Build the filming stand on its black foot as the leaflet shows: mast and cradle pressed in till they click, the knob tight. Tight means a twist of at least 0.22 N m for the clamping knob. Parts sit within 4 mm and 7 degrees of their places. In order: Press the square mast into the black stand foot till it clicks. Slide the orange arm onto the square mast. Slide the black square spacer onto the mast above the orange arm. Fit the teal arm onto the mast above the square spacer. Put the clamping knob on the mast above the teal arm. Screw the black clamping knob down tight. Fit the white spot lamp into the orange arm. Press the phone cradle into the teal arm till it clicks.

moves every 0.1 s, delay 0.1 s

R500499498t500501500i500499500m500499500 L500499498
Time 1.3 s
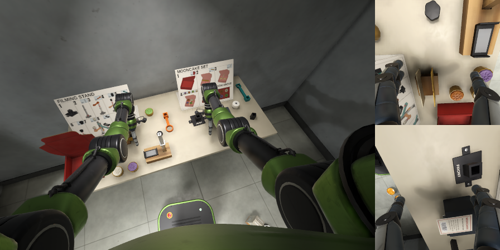C559 R536718381500600500484500599126t500425646i512574647m488574647e547632318 L427718363500600500516500401126t500575645i512426647m488426647e438632300

R496506491502503497500t500509500i500491500m500491500 L502499504506499498500
R489516480506508492500t500512500i500488500m500488500 L505498514514496495500
R479524466509514489500t500511500i500489500m500489500 L505492524524495493500
R469527454510521488500t500510499i500490499m500490499 L503482531530495494500
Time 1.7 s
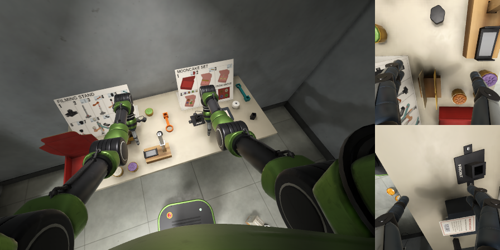C559 R534721378505600503489498599111t500435646i512563647m488563647e546634315 L428718366503600508518508402126t500575645i512426647m488426647e437634298

R462521449509525493500t500511500i500489500m500489500 L498472528533497500500
R458511448507528501500t500511500i500489500m500489500 L492464520533499508500
R458499453506528509500t500512500i500488500m500488500 L485464502529500517500
R460488458505527516500t500511500i500489500m500489500 L481468481522501524500
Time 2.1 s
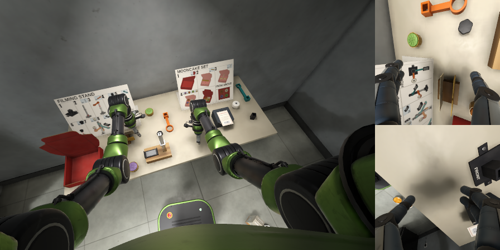C559 R525727365514599510512489599089t500446646i512552647m488552647e544646297 L428711376503592539521537410126t500575645i512426647m488426647e439644285

R462479463505525520500t500511500i500489500m500489500 L479477458514501528500
R465474467506523523500t500512500i500488500m500488500 L479487440507501529500
R466471470508521524500t500512500i500488500m500488500 L481497428501500526500
R466471471510521524500t500504499i500497499m500497499 L484504423498499522500
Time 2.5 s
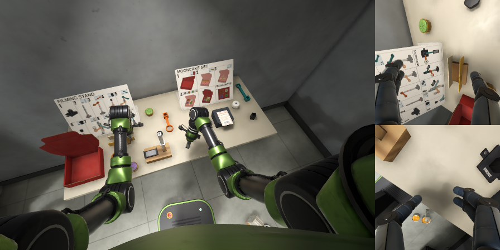C559 R511722353499599514542488590062t500460646i512539647m488539647e548654280 L421702367480580556506558419126t500575645i512426647m488426647e444654264

R466470471511521523500t500516496i500487498m500487498 L489510421495499516500
R466471471513521522500t500503500i500498500m500498500 L494514421494499511500
R466471472514521521500t500515497i500488498m500488498 L499516421493499506500
R466471472515521520500t500497502i500501501m500501501 L504518422493499502500
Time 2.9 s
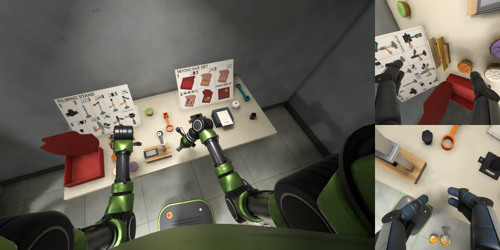C559 R498712343478593530567492574039t500473644i512528646m488528646e554658262 L416705339463576553495555417126t500575645i512426647m488426647e448659242

R466471472517521519500t500496501 L508518423493499499500
R466472471518521518500 L512518423493498496500
R467473472519521516500 L517517424494498493500
R467473472520522515500 L521515425494498490500
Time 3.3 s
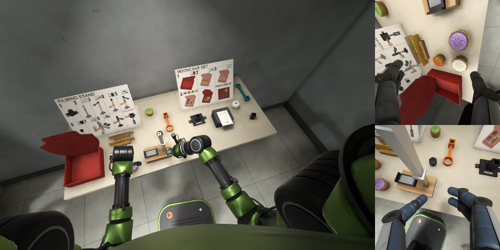C559 R486703335471580552584495554041t500471645i512528647m488528647e563658244 L418711314463581546496549413126t500575645i512426647m488426647e450657221

R469474474520521513500 L526512426495498487500
R470476475519519512500 L530509428495497485500
R476480481516513510500 L534505430496497484500
R484487487 L538501432497496482500
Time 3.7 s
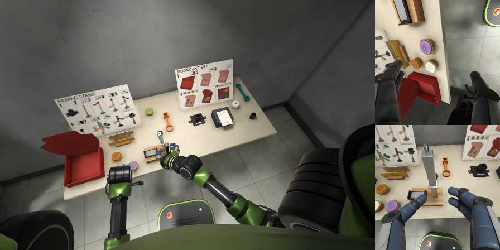C559 R477695328477563574595497532041t500470645i512529647m488529647e574656240 L427715291474588541505543410126t500575645i512426647m488426647e454652201

L537496440498496483500
L533492452499496485500
L524491468500497489500
R500500500 L514494483
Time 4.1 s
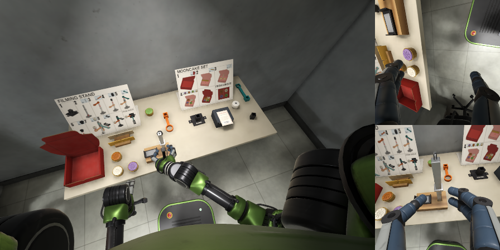C559 R474692326477557579596500528041t500470645i512529647m488529647e577656242 L439714272488592538517540410126t500575645i512426647m488426647e458642185

hold
hold
hold
hold
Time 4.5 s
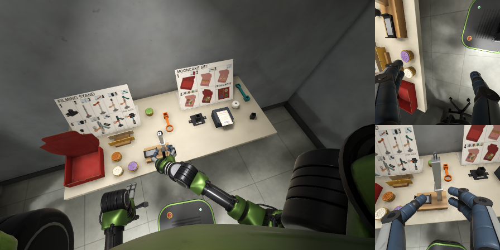C559 R474692325477557579596500529041t500470645i512529647m488529647e577656242 L441713269492592538519539410126t500575645i512426647m488426647e460639181

R498504507
R496509514
R494514520
R493516523
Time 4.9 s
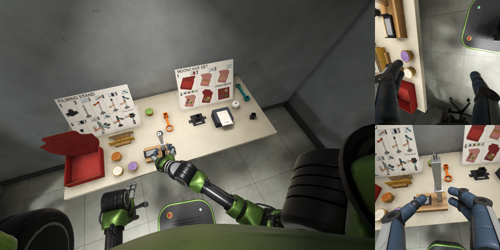C559 R473694328477557579596500529041t500470645i512529647m488529647e576656243 L441713269492592538519539410126t500575645i512426647m488426647e460639181

R493517524500499500500
R493517524
R494517523
R494516523
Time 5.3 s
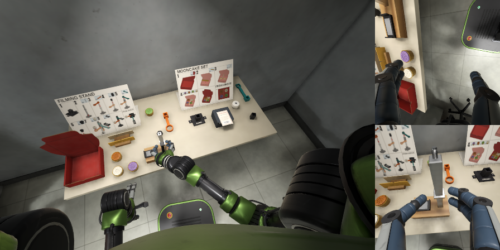C559 R471699336476557578596500529041t500470645i512529647m488529647e570657245 L441713269492592538519539410126t500575645i512426647m488426647e460639181

R494515522
R494513520500499500500
R496510514
hold
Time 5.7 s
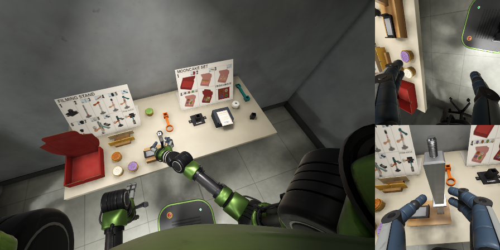C559 R468704343476557578595500530041t500470645i512529647m488529647e564658249 L441713269492592538519539410126t500575645i512426647m488426647e460639181

hold
hold
hold
hold
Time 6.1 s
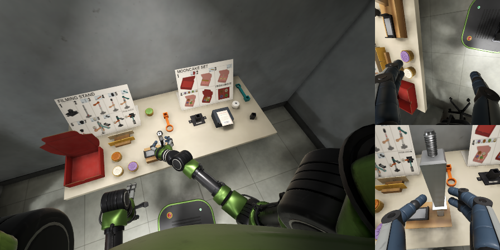C559 R468705344475558578595500530041t500470645i512529647m488529647e562658250 L441713269492592538519539410126t500575645i512426647m488426647e460639181

hold
Rt500508500i500491500m500491500
Rt500511500i500488500m500488500
Rt500512500i500487500m500487500
Rt500503500i500498499m500498499
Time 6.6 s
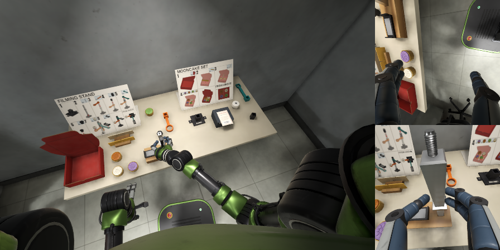C559 R468705344475558578595500530025t500478645i512520647m488520647e562658250 L441713269492592538519539410126t500575645i512426647m488426647e460639181

Rt500509497i500492497m500492497
Rt500520490i500483493m500483493
Rt500531483i500475489m500474489
Rt500530482i500474488m500474488
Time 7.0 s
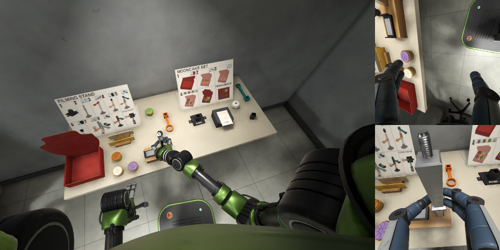C559 R468705344475558578595500530015t500484644i512515645m488516646e562658250 L441713269492592538519539410126t500575645i512426647m488426647e460639181

R500495500t500529483
R500486499t500529484
R500478499
R500472499
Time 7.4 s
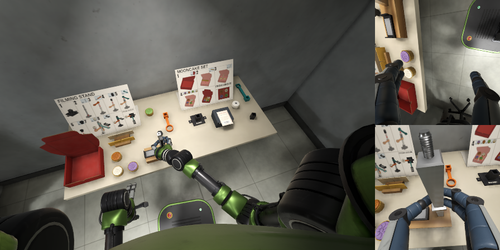C559 R468704344476558578595500530014t500485643i512515645m488515646e562658249 L441713269492592538519539410126t500575645i512426647m488426647e460639180

R506470506500500502500
R517469517500499504500
R531472532499497507500
R542476544499496509500
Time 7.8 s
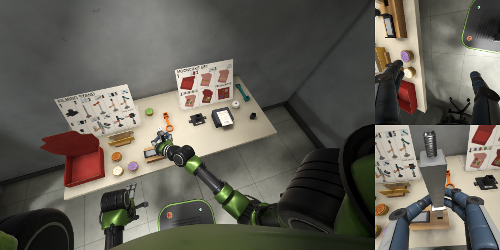C559 R471694347474557578595502531014t500485643i512515646m488515646e563658249 L441713269492592538519539410126t500575645i512426647m488426647e460639181

R549480552499495510500
R552482555499496511500
R553484556499496510500
R553486557499497509500
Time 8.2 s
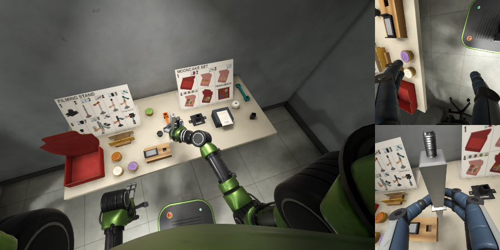C559 R484688361465556575593511535014t500485643i512515646m488515646e560659249 L441713269492592538519539410126t500575645i512426647m488426647e460639181

R552489557
R552492557500500501500
R552496558501501496500
R551500558502503491500
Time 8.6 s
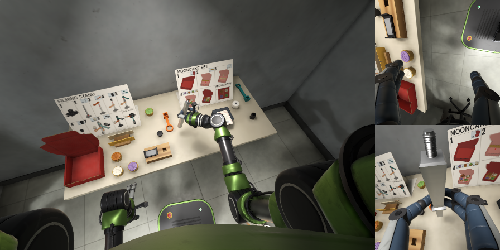C559 R501685380458553573591519538014t500485643i512515646m488515646e556658260 L441713269492592538519539410126t500575645i512426647m488426647e460639180

R549504556502505488500
R546507553502506486500
R537511543502505487500
R525517528501504490500
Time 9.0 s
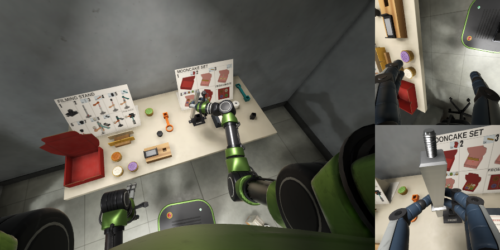C559 R518686400468556576594506534014t500485643i512515646m488515646e556656276 L441713269492592538519539410126t500575645i512426647m488426647e460639180

R513518514t500528485m500473487
hold
hold
hold
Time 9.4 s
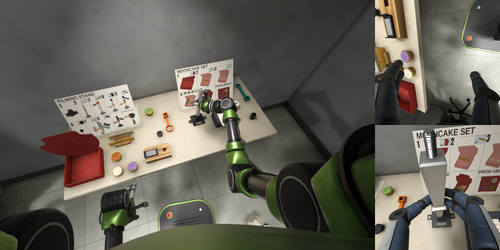C559 R523692406474558577595500532013t500485643i512515646m488515646e556654282 L441713269492592538519539410126t500575645i512426647m488426647e460639180

R500499499
hold
R500500499
R499502500500503499500
R499505501500506498500
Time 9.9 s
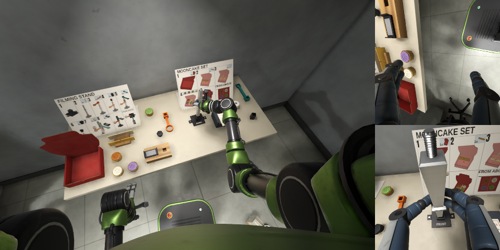C559 R523692406474558577595500531013t500485643i512515646m488515646e556654282 L441713269492592538519539410126t500575645i512426647m488426647e460639180

R499507501500506498500
R499509499
R500510499
R500510499
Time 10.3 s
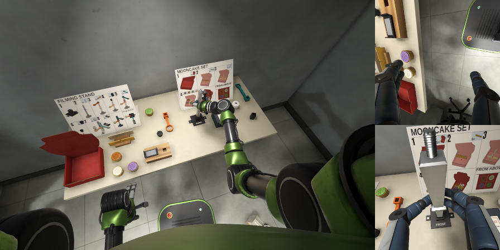C559 R523695407480559579597498526013t500485643i512515646m488515646e556654282 L441713269492592538519539410126t500575645i512426647m488426647e460639180

hold
hold
hold
Rt500527486i500474487
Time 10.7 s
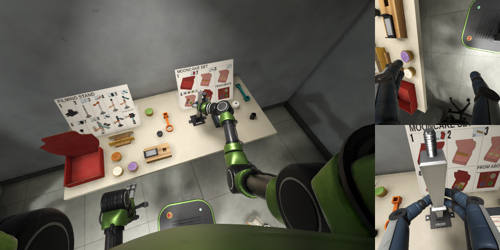C559 R523697407480559579597498526013t500485643i512515646m488515646e556654282 L441713269492592538519539410126t500575645i512426647m488426647e460639180

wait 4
R501498498
hold
hold
hold
R500508498
R500517498
R500523498
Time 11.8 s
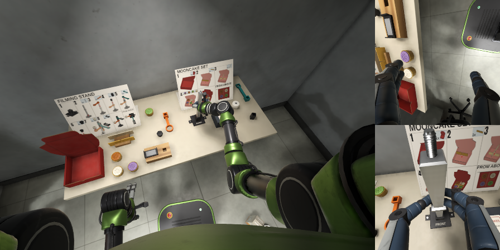C559 R523698407480559579597498526013t500485643i512515646m488515646e556654282 L441713269492592538519539410126t500575645i512426647m488426647e460639180

R500521499
R500517499
R500514499
R500511498
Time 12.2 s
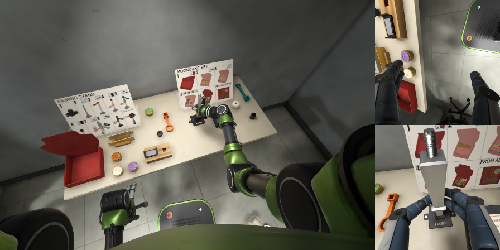C559 R523705407480558579597498526013t500485643i512515646m488515646e556654283 L441713269492592538519539410126t500575645i512426647m488426647e460639180

R500512497
R500513497
R500514498
Rt500529483i500475488m500475488
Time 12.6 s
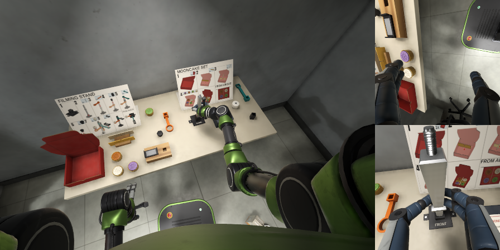C559 R523706408480557580597498526013t500485643i512515645m488515645e556654285 L441713269492592538519539410126t500575645i512426647m488426647e460640182

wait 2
R501508499
R501503499
R501499499
R500495500
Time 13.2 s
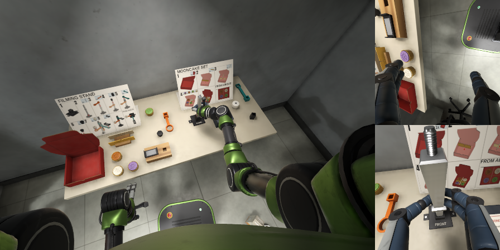C559 R523706408480557579597498526013t500485643i512515645m488515645e556654285 L441713269492592538519539410126t500575645i512426647m488426647e460640181

R500494499
hold
hold
hold
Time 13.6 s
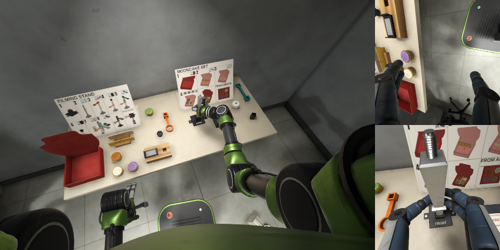C559 R523705406480559578597498526013t500485643i512515646m488515646e556654282 L441713269492592538519539410126t500575645i512426647m488426647e460639180

Rt500522489i500481492m500480492
Rt500508497i500493498m500493498
Rt500499500i500501500m500501500
R500496500t500498500i500502500m500502500
Rt500498500i500502500m500502500
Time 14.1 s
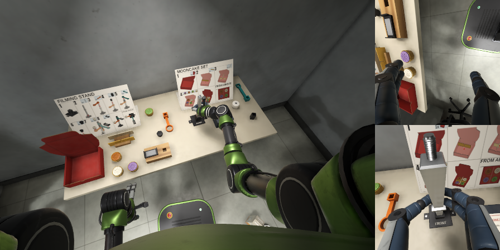C559 R523704406480558579597498526017t500483644i512517646m488517646e556654282 L441713269492592538519539410126t500575645i512426647m488426647e460639180

hold
hold
hold
R501499496t500497500i500504500m500504500
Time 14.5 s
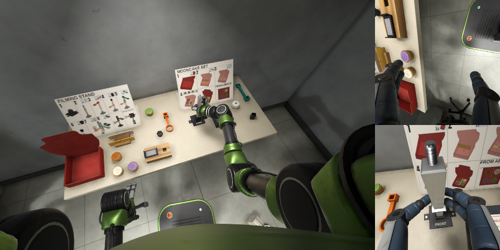C559 R523704407480558579597498526020t500481644i512518646m488518646e556654283 L441713269492592538519539410126t500575645i512426647m488426647e460639180

R503492488t500493501i500507500m500507500
R506484477i500507500
R507476468500501500500t500495501
R505471462501502501500t500495501i500505500m500505500
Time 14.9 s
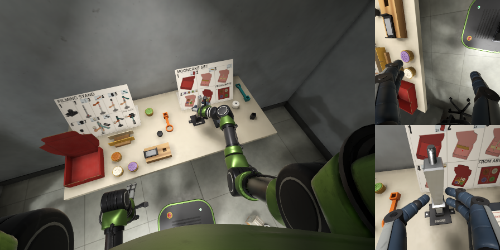C559 R524702403480559579597498526032t500475644i512524646m488524646e556655279 L441713269492592538519539410126t500575645i512426647m488426647e460639180

R494464460501508503500t500488501i500511500m500511500
R481458460502513505500
R468450465502517507500
R459445473502517507500
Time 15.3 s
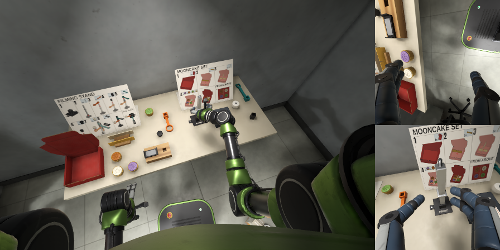C559 R522690391486557581599501517052t500464645i512534646m488534646e556658265 L441713269492592538519539410126t500575645i512426647m488426647e460639180

R453442487501512506500m500502500
R450442502499507505500
R449443516497501503500
R449445525496496501500
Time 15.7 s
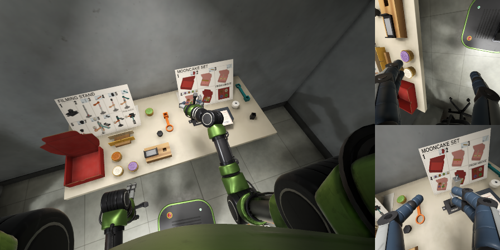C559 R507672387493556582600507503056t500463645i512535646m488536646e555659260 L441713269492592538519539410126t500575645i512426647m488426647e460639181

R450447530495493500500
R451448532494491499500
R451447531494490498500
R450446530494489497500
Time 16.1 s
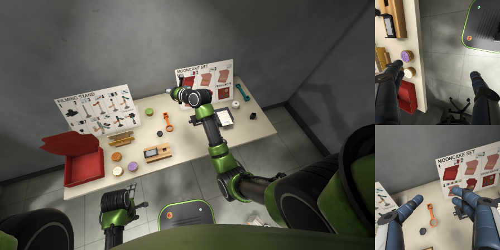C559 R491655397488561578599507510056t500463645i512535646m488536646e547655278 L441713269492592538519539410126t500575645i512426647m488426647e460639180

R449445528494488496500
R450446525493487495500
R455451520494488494500
R463459515495489494500
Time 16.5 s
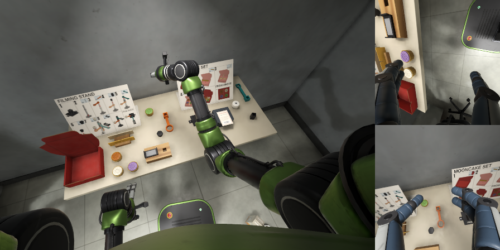C559 R474638406481567571597503523056t500463645i512535646m488536646e536644299 L441713269492592538519539410126t500575645i512426647m488426647e460639180

R476473508
hold
R497494500
R500498499500499500500
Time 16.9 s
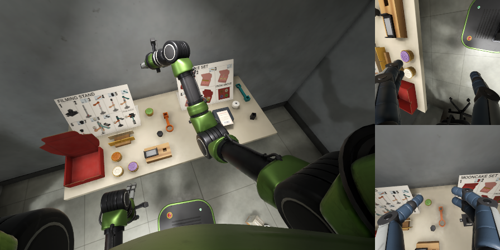C559 R466630409479571568595500530056t500463645i512535646m488536646e529634310 L441713268492592538519539410126t500575645i512426647m488426647e460639180

hold
hold
R501500499500500500500
R501502499 L500503499
R501505499e500506500 L501506499e500508501
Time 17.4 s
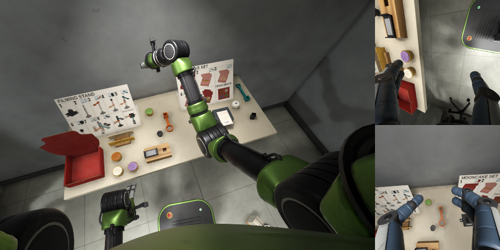C559 R466629409478571567595500531056t500463645i512535646m488536646e528634311 L441713269492592538519539410126t500575645i512426647m488426647e460639180

R501510499e500511501 L501511499e500513501
R501514499e499516501 L501515499e500518501
R501518499e500519501 L501518499e500521501
R501522499e500523500 L501523499e500524501
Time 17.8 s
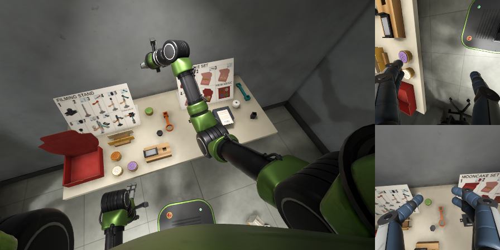C559 R466629409479571567595500531056t500463645i512535646m488536646e528634311 L441713269492592538519539410126t500575645i512426647m488426647e460639180

R501527499e500526500 L501527499e500527501
R501530499e500529499 L500531499e500529502
R501534498e501530498 L500534499500500500500e500530502
R501531498e500529499 L500531499e500530502
